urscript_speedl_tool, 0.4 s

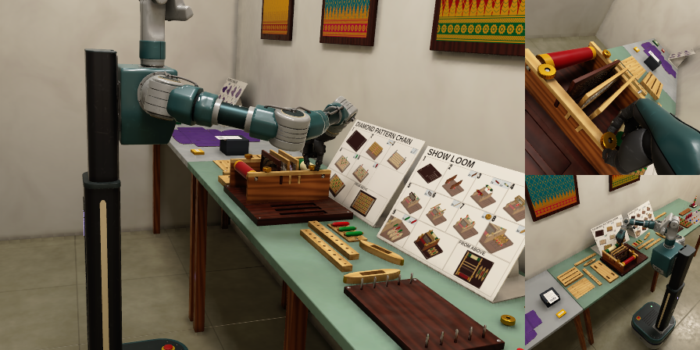R 187 407 1740, 0 100 -1, -57 1 82, 10, tips 11 29 125, 19 65 125, 7 45 70, -10 41 63, -22 40 56. Base. Camera 1348, 1 25 97, 100 -5 0

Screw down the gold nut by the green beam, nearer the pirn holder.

speedl(in_tool([0.000, 0.000, 0.000, 0.00, 0.00, 0.00]), a=5)
rq_move(207)
set_thumb([-0.007, -0.041, 0.007])
set_index([-0.005, 0.039, 0.007])
set_middle([0.000, 0.000, 0.000])
set_ring([0.000, 0.000, 0.000])
set_little([0.000, 0.000, 0.000])
set_base([0.000, 0.000, 0.000])
